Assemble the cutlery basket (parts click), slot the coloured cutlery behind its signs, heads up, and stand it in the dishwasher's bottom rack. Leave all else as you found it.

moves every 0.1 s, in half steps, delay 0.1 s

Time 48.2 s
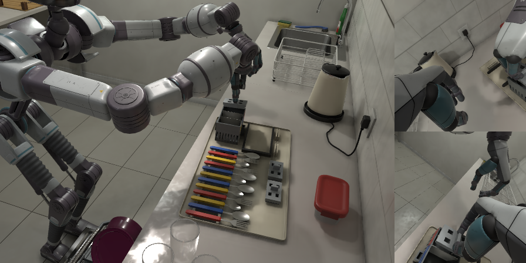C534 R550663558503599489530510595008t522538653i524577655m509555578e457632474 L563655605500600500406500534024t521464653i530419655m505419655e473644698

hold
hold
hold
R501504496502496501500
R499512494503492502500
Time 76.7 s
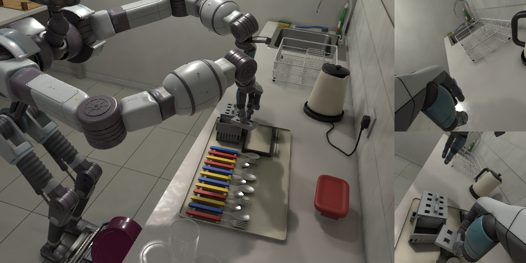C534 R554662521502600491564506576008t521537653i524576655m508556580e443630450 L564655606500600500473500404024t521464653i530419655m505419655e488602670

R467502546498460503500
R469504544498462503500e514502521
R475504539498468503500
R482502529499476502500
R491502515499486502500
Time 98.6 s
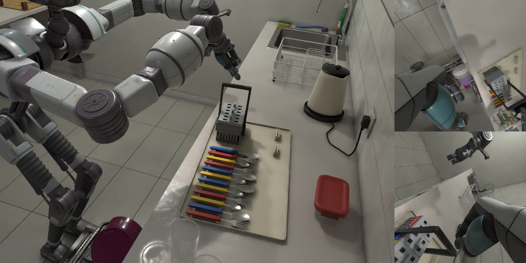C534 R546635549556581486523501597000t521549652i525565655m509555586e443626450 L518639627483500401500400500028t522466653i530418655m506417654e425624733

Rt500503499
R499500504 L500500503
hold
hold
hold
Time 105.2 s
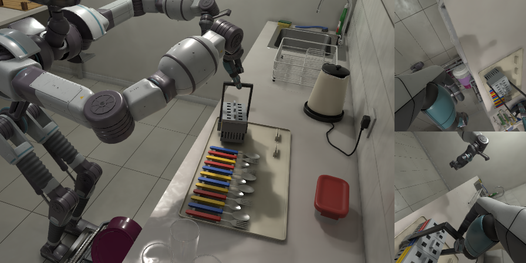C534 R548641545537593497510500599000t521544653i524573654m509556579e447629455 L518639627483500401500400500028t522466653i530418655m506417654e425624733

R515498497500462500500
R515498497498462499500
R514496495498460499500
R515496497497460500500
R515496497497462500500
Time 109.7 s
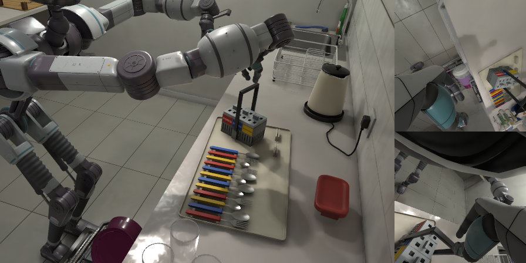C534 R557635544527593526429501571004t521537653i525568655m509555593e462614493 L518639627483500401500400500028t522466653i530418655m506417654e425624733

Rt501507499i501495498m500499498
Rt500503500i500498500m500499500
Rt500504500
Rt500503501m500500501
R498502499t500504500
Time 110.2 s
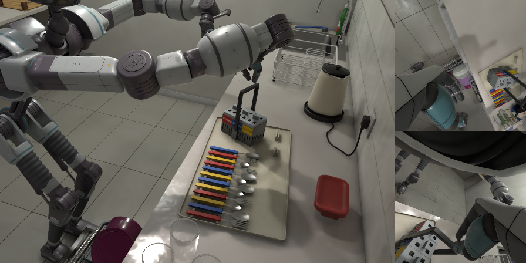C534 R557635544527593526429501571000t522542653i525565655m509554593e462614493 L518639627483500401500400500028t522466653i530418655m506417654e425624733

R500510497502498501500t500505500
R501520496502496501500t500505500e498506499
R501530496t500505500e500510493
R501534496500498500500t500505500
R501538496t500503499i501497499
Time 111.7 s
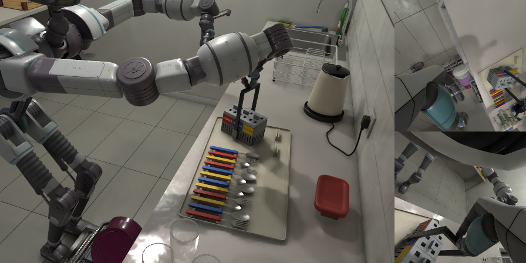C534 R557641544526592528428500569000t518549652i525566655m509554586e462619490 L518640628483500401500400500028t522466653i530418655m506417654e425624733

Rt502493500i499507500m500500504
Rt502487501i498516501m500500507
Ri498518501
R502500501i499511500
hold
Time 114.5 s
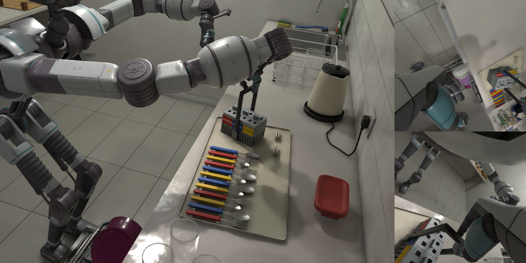C534 R557645544526593528428500569005t521537653i524571655m509554592e462619490 L518639627483500401500400500028t522466653i530418655m506417654e425624733

Rt500501500i500499500
Rt501506499i501494498m500500499
Rt501512497i502489495m500500496
Rt502515496i503485494
Rm500500496
Rt501514496m500500496
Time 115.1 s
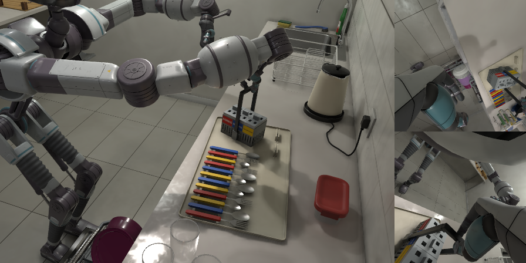C534 R557645544526593528428500569001t521540653i525569654m509554589e462619490 L518639627483500401500400500028t522466653i530418655m506417654e425624733

Rm500500496
Rm500500496
Rm500500496
R500498500
R498490499m500500496
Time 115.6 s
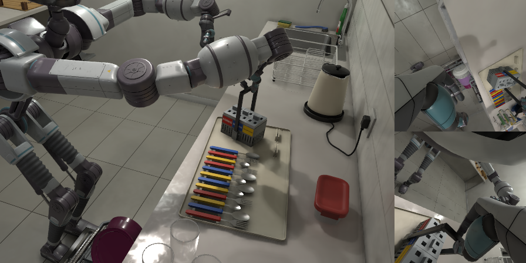C534 R557645544526593528428500569001t522540653i525569654m509554583e462619490 L518639627483500401500400500028t522466653i530418655m506417654e425624733

R497480500500502500500
R493478502500508500500
R491486505500514500500m500501499
R492492504500512500500
hold
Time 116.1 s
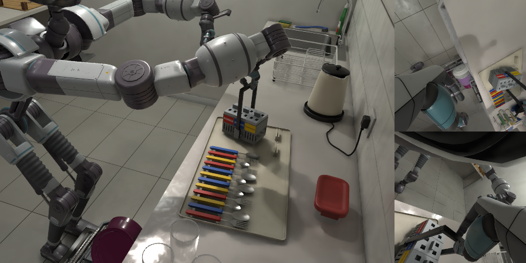C534 R556642544527593525433500574001t521540653i525569654m509555579e461619487 L518639627483500401500400500028t522466653i530418655m506417654e425624733

hold
R499498502
hold
hold
Rt503514496
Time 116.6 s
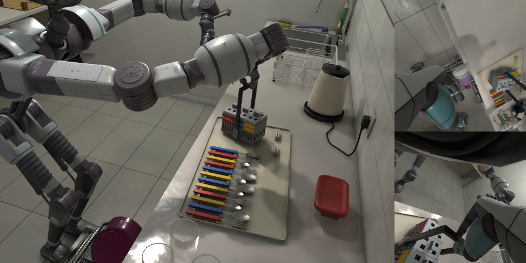C534 R556642544528593525433499575002t521540653i525568654m509555579e461620485 L518639627483500401500400500028t522466653i530418655m506417654e425624733

hold
hold
hold
hold
hold
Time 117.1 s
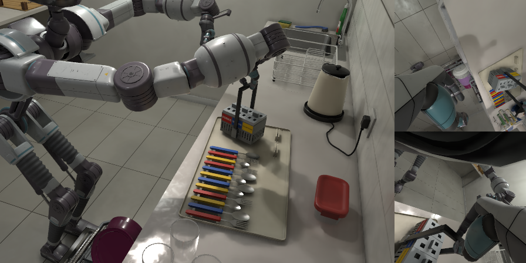C534 R556642544528593525433499575002t521540653i525569654m509555579e461620485 L518639627483500401500400500028t522466653i530418655m506417654e425624733

hold
hold
hold
hold
hold
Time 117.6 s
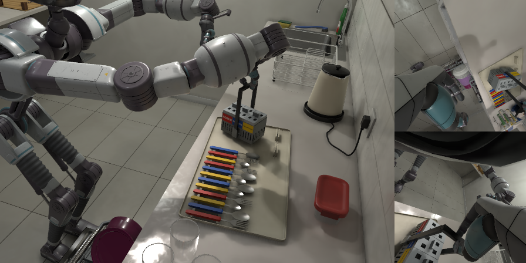C534 R556642544528593525433499575002t521540653i525569654m509555579e461620485 L518639627483500401500400500028t522466653i530418655m506417654e425624733

hold
hold
hold
hold
hold
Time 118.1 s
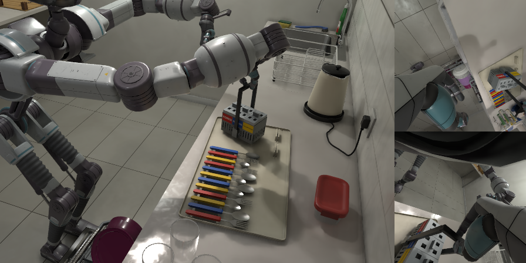C534 R556642544528593525433499575002t521540653i525569654m509555579e461620485 L518639627483500401500400500028t522466653i530418655m506417654e425624733

hold
R498502503500508500500
R497508508500516500500t503513496i501489496
R498514506500516500500t503511497i501490497
R500518503500510500500t502508498i500493498
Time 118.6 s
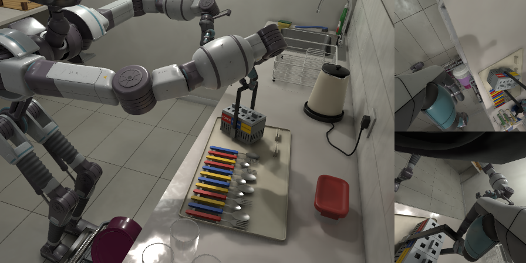C534 R556643545529593523439500579002t522540653i525569654m509555579e460622483 L518639627483500401500400500028t522466653i530418655m506417654e425624733

R500514503t500503499i500497499
R500506500500502500500t499499500i501499499
Ri501500499
Rt500499500
Ri500501500
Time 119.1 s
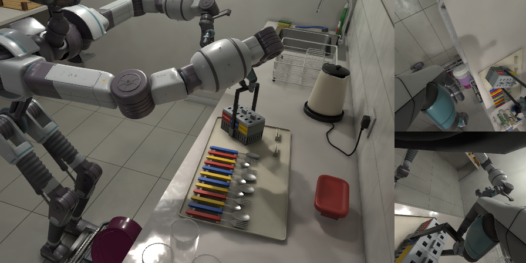C534 R556645546530593522442500581004t521538653i525571654m509555579e459624481 L518639627483500401500400500028t522466653i530418655m506417654e425624733

Rt501497500i500502500
Ri500503500
Rt500498500
Ri500503500m500499503
R500496500t500501500i499504500m500499507
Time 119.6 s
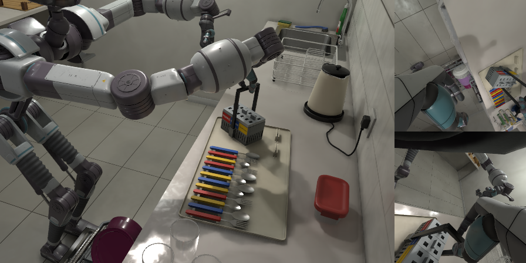C534 R556645545530593522442500581008t522536653i525574654m509555579e459624480 L518639627483500401500400500028t522466653i530418655m506417654e425624733

R500484500t500502500i499504500m500498509
R498468499500502500500m500499509
R497458488500508503500i499502500m500500503e496470492
R496458469500516507500i499500501m499501505
R496470449500526510500t500503501i500497501
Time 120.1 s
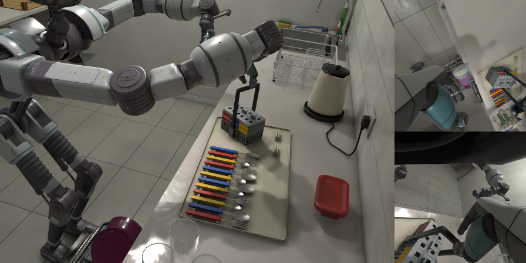C534 R556639544530593521445499583008t522537653i524578654m509553589e459621480 L518639627483500401500400500028t522466653i530418655m506417654e425624733

R495486438500532513500t500502500i500498500m500501503
R494508430499536514500t500499500
R496526429498536516500t500502500i500499500
R496544434499536517500e471526442
R494558442501536516500t500502500i500499500e466532439
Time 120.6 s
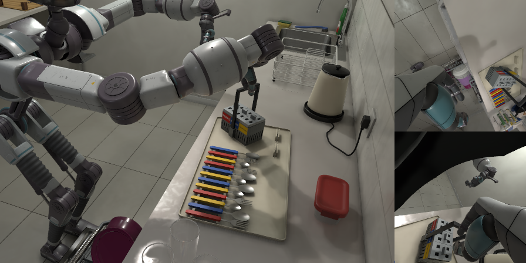C534 R554639526523597511473495596006t522539653i524576655m509555593e454621468 L518639627483500401500400500028t522466653i530418655m506417654e425624733

R488574450499536514500e463542436
R485582461499534514500e464546442
R482590471499534514500e465552448
R480594480501536516500e465548450
R481598488501536516500
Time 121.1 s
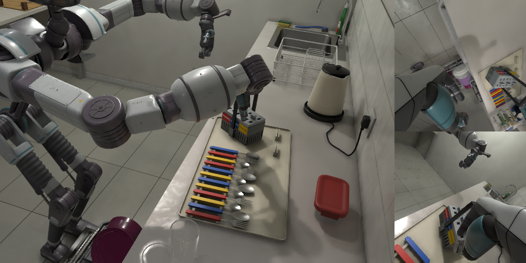C534 R550660515512599505506495600004t522541653i524575655m509555593e445632453 L518639627483500401500400500028t522466653i530418655m506417654e425624733

R482596491499534514500
R484586495499530512500
R488572496500526510500e477528477
R493542500501516506500
R498514499
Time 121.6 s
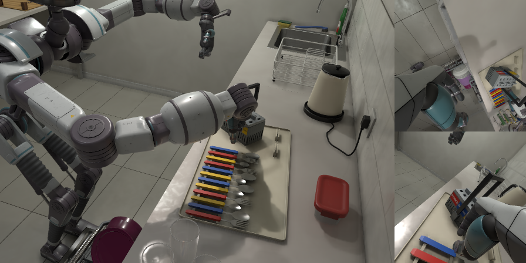C534 R545682513501600502534498594004t522540653i524575655m509555593e438642445 L518639627483500401500400500028t522466653i530418655m506417654e425624733

hold
hold
R499516489500500500500
R496532479500502500500
R496540479
R499534489
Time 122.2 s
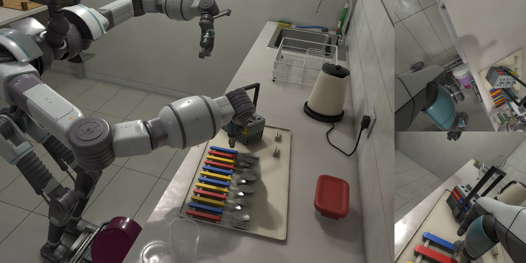C534 R545686511501600502535498594004t522541653i524575655m509555593e436645443 L518639627483500401500400500028t522466653i530418655m506417654e425624733

R501528498
R502520504
R501516506
R499512504
hold
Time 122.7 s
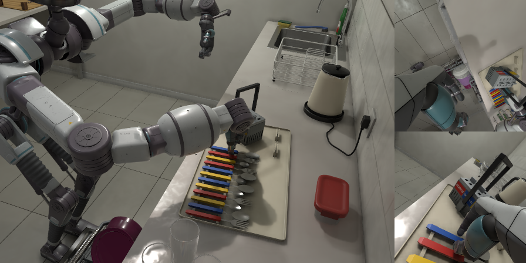C534 R545693511501600502535498594004t522541653i524575655m509555593e435649443 L518639627483500401500400500028t522466653i530418655m506417654e425624733

hold
Rt499501500i500499500
Rt499504500i500496500
Rt500504500
Rt500504500i500495500
Rt500502499i500498499
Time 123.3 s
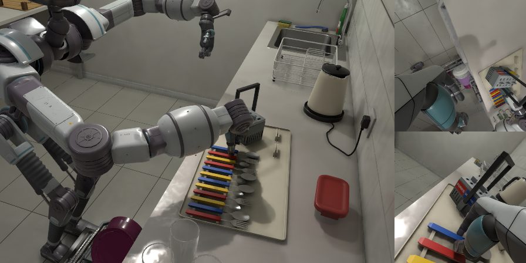C534 R545694511501600502535498594001t521542653i524573655m509555593e435649443 L518639627483500401500400500028t522466653i530418655m506417654e425624733

Rt501505498i501494498m500500498
Rt501509497i501491497m500499496
hold
Rm500500496
Rm500500496
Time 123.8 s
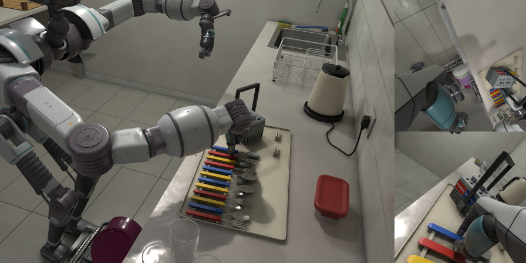C534 R545694511501600502535498594000t521543653i524572655m509554589e435649443 L518639627483500401500400500028t522466653i530418655m506417654e425624733

Rm500500496
Rm500500496
hold
R500498500m500500496
R500486500t501507498i501493498m500500496e501486498
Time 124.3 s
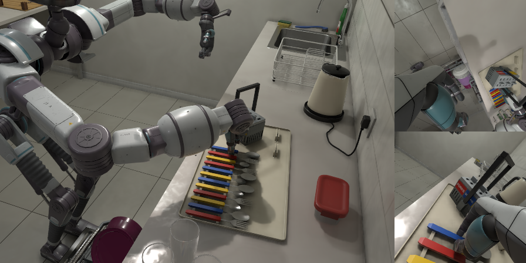C534 R545694511501600502535498594000t521543653i524572655m509554584e435649443 L518639627483500401500400500028t522466653i530418655m506417654e425624733

R499470502
R490454503496502492500t501506499i501494498m500501498
R480446507489506484500
R470442510485508476500m500501499
R463444515482508471500i501495498e460460454
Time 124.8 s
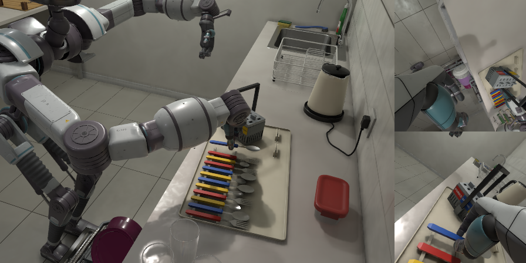C534 R543685511507600498537499593000t521543653i524572655m509555579e433644440 L518639627483500401500400500028t522466653i530418655m506417654e425624733

R462446516482508468500e460458457
R464446520482506468500e465456463
R467446523482506468500
R472446526483508469500m500500501
R477444533483508469500
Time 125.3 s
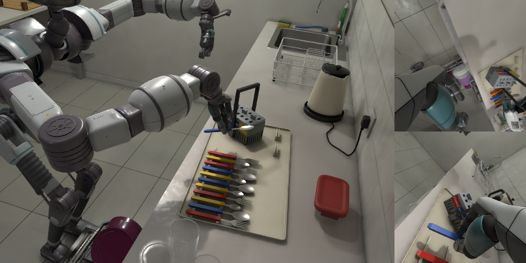C534 R535671515533592480544503590000t521543653i524572655m509556579e424633429 L518639627483500401500400500028t522466653i530418655m506417654e425625733

R481448538480508470500
R487448546480508470500m500500501
R494448551482508468500
R502452557482508468500
R510454563479508469500
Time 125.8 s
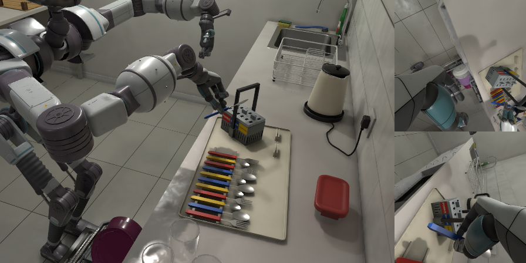C534 R532655525555575463552504585000t521543653i524572655m509555580e425626431 L518639627483500401500400500028t522466653i530418655m506417654e425624733

R519462567479508469500e556476558
R526468571479508469500e560480566
R534474571480508467500e561488572
R540486569480508467500e560496576
R545494563480508467500
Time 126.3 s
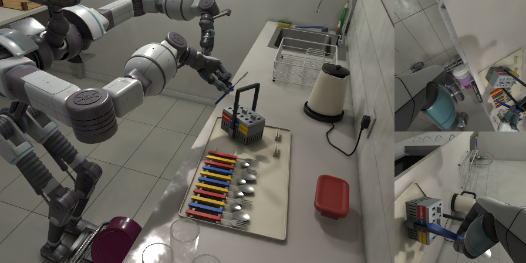C534 R538644542569548447559504580000t521543653i524572655m509555580e440621446 L518639627483500401500400500028t522466653i530418655m506417654e425624733

R548504552480510467500
R546516538480510467500
R546526525479508469500e533522553
R543536510479508469500e524526541
R537540498480508470500e517532531
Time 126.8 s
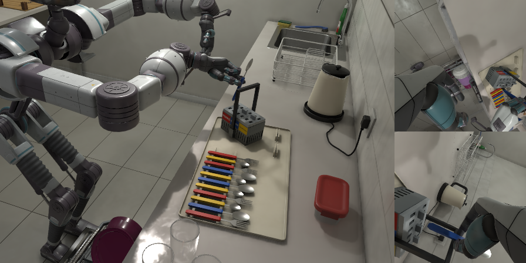C534 R551644554574517435566499575000t521543653i524572655m509555580e452625464 L518639627483500401500400500028t522466653i530418655m506417654e425624733

R530538490484506472500e512532524
R523534487486504479500
R512520491491502488500
hold
hold
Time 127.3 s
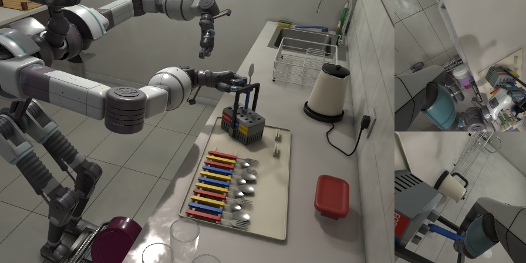C534 R557651552572493431569495572000t521543653i524572655m509555580e455631469 L518639627483500401500400500028t522466653i530418655m506417654e425624733

hold
R505498506503510500500
R509496515503520500500
R511496521503526500500
R511496521503524500500
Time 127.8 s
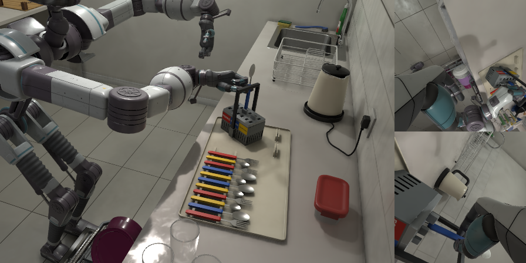C534 R558651553567493426574493567000t521543653i524572655m509555580e457633474 L518639627483500401500400500028t522466653i530418655m506417654e425624733

R506498515503516500500
hold
hold
hold
R498504499497502500500
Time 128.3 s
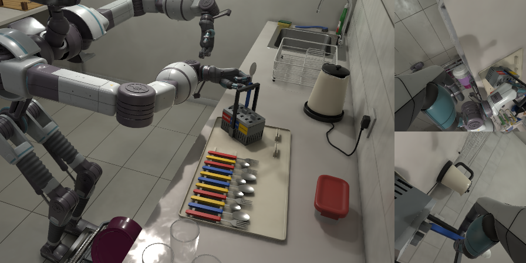C534 R559650555557494418581492558000t521543653i524572655m509555580e460635483 L518639627483500401500400500028t522466653i530418655m506417654e425624733

R497510500496506502500e504496511
R499516502
R500518500
R501526496
R500536493503500500500
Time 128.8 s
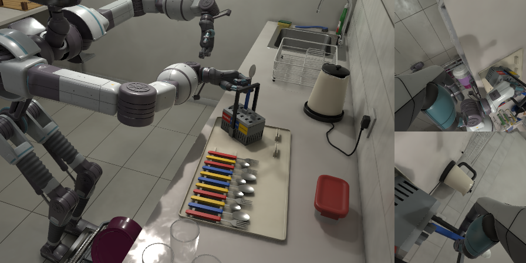C534 R558653556555493417583494556000t521543653i524572655m509555580e461635484 L518639627483500401500400500028t522466653i530418655m506417654e425624733

R500550493e497526498
R502554494504500501500t504505499i501495499e497526500
R501546496504500501500e497524500
R501534496e499520502
R501518496
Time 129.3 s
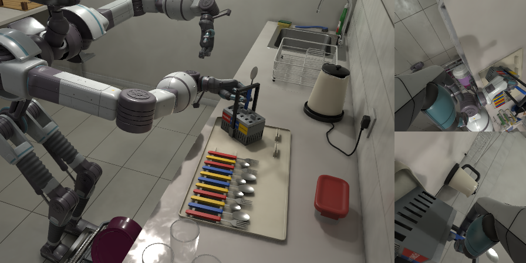C534 R558663554555495417583492556000t520544653i524573655m509555580e460641484 L518639627483500401500400500028t522466653i530418655m506417654e425624733

R501510498
hold
hold
R500498500
R500488500
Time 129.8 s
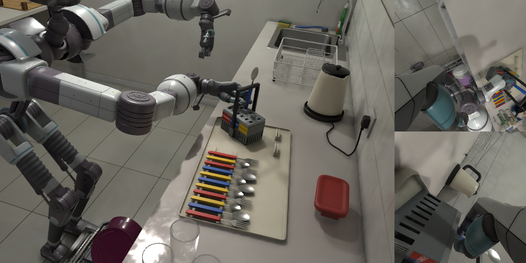C534 R558665554555495417583492556000t521544653i524573655m509555580e460642484 L518639627483500401500400500028t522466653i530418655m506417654e425624733

R501474498
R501462498
R500454500e501474496
R499458502e501472496
R499468502e501480498
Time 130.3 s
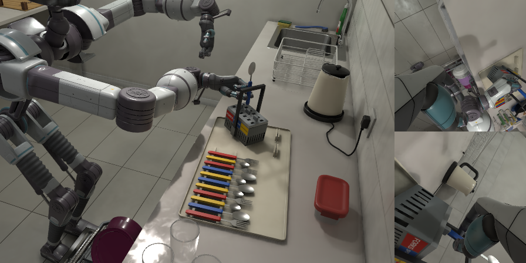C534 R559657554555496417583492556000t523543653i525573655m509555580e460639483 L518639627483500401500400500028t522466653i530418655m506417654e425624733

R500480500e502488501
R500488500
hold
hold
hold
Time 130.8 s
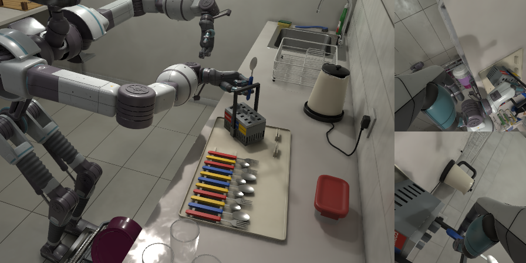C534 R558653554555496417583492556000t523543653i525573655m509555580e460635483 L518639627483500401500400500028t522466653i530418655m506417654e425624733

R501500496495506496500
R502500491489514494500t499506498
R502498491485518493500
R503498492486516495500
R501498496491510495500
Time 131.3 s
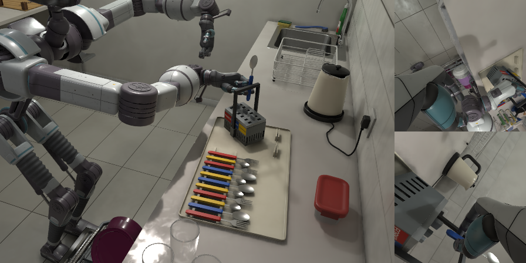C534 R558652552547487413587493548000t522544653i525573655m509555580e461635487 L518639627483500401500400500028t522466653i530418655m506417654e425624733

hold
hold
hold
R500506500501500498500
R502514501502498497500
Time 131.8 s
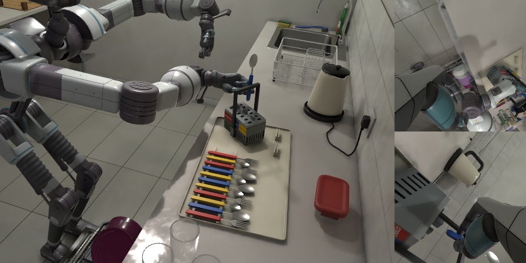C534 R558652551544484412589493546000t522544653i525573655m509555580e462635489 L518639627483500401500400500028t522466653i530418655m506417654e425624733

R502522501504496495500
R503526500504496495500
R501528498505496494500e498514499
R501528498505496494500
R501526498504498495500
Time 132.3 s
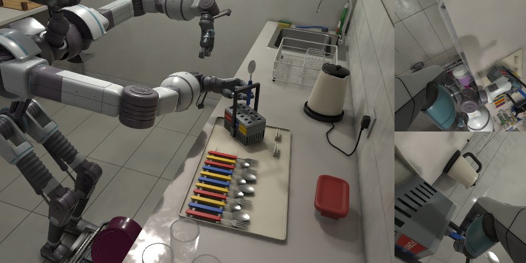C534 R559658552546485413587487548000t522544653i525573655m509555580e462639489 L518639627483500401500400500028t522466653i530418655m506417654e425624733

R503526500502498497500
R503522500
R503518500
R502514501502500501500
R502510501
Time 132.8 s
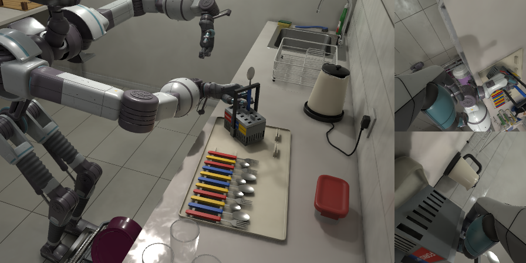C534 R559664551547486413586484549000t521544653i525573655m509555580e461643489 L518639627483500401500400500028t522466653i530418655m506417654e425624733

R500508500
Rt503505499
hold
R502506501500500500500
Rt503504499i500496499
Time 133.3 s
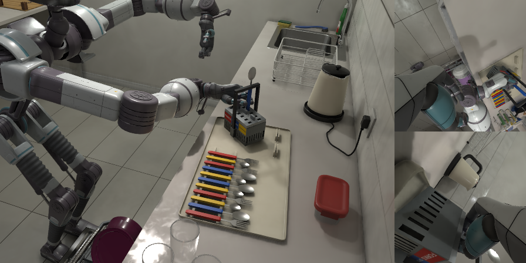C534 R559664551547487413586484549000t520544653i525573655m509555580e461644489 L518639627483500401500400500028t522466653i530418655m506417654e425624733

R500504500t501501500i500499500
Rt500499500i500501500
R502502501
Ri500501500
Rt501499500i500501500
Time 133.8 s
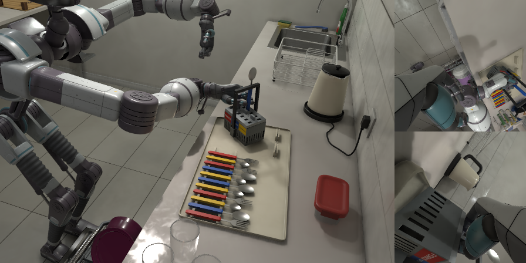C534 R559665551547487413586485549002t519542653i524574655m509555580e461644489 L518639627483500401500400500028t522466653i530418655m506417654e425624733

Rt502497500i500503500
hold
R500502500t502497500
hold
hold
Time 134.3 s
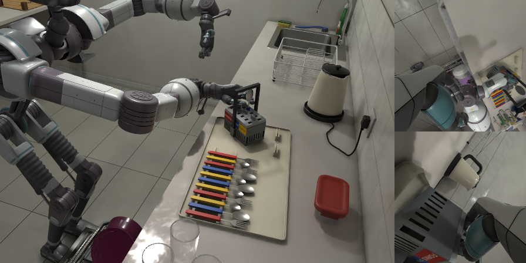C534 R559665551547487413586484549007t520539653i524577655m509555580e461644489 L518639627483500401500400500028t522466653i530418655m506417654e425624733

R494498511505500504500
R487494520512498507500e502496504
R482484527520492513500t500501500e499492492
R480474523525488517500t500499500i500502500m500500501e494490475
R480462510526484522500t500498500i499503500m500499506e489484459
